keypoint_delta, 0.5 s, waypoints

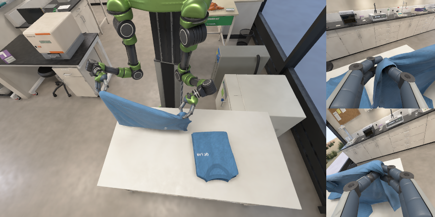R -460 709 624, 13 40 -91, -95 30 0, 0, tips 0 -9 145, 12 5 147, -12 4 146. L 64 778 463, -46 42 -78, -83 12 55, 0, tips 0 4 145, 12 -4 147, -12 -2 146. Base. Camera 1960, -6 83 56, 100 8 0

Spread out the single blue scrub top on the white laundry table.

R492523484500505503500504502t500530481i500476486m500476486 L500484483492497503492498502t500470479i500526485m500524485 B500500500
